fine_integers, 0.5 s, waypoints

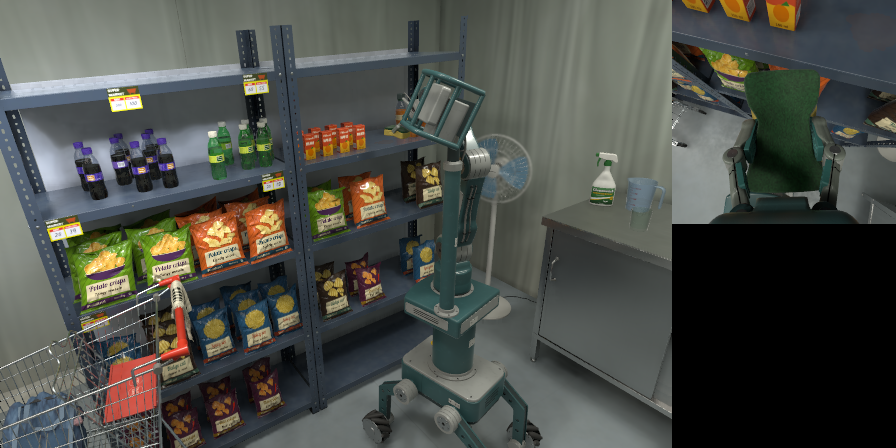R 362 -83 1412, 73 9 -68, 11 -99 -1, 42. Base. Camera -821 1315 1782, 69 -60 -39, -67 -74 -6
36198,-8315,141158,-28290,-1594,-12353,4204,0,0,0

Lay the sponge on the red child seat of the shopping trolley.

36201,-8228,141161,-28294,-1594,-12350,4041,3355,9754,1200
